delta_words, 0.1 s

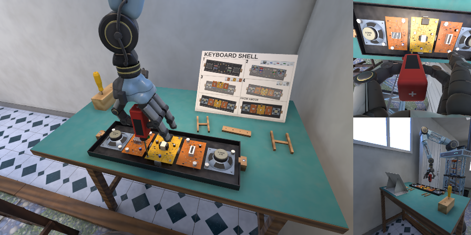R -127 352 433, 1 100 0, 96 -1 -27, 35, tips 0 -31 156, 30 96 176, 0 28 159, -30 96 176. Base. Camera 523, -2 60 80, 100 4 0

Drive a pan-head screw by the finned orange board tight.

R down 2 close 15t500516493i500500500m500475488r500500500 B500500500
